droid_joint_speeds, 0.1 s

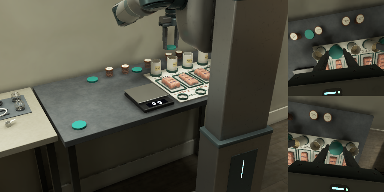R joints 86 46 -108 92 -94 70 -138, 633 -323 146, 0 0 -100, 9 -100 0, 58. L joints 67 -2 -77 72 63 -95 75, 613 -114 147, 0 0 -100, 9 -100 0, 58. Torso joints 891. Base. Camera -921 709 761, 81 -35 -47, -40 -92 -1

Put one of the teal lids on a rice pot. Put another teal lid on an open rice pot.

[-0.04, 0.16, -0.01, 0.25, -0.21, -0.20, 0.16, 0.63, -0.08, 0.06, -0.07, 0.25, -0.13, 0.03, 0.18, 0.62, -0.001, 0.000, 0.000, 0.00]
